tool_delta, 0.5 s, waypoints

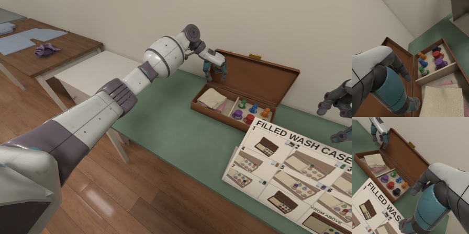R 398 297 238, 1 100 5, 19 -5 98, 43, tips 22 14 153, 22 101 154, 9 54 93. L 217 466 682, 26 96 4, -91 24 33, 26, tips 21 -26 153, 22 -91 155, 9 -55 92. Base. Head 22 49. Camera 652, 0 76 65, 100 0 0

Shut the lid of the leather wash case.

R500500500500500500499t500500500i500500500m500500500 L455428429501485434499t500500500i500500500m500501499 B500500500
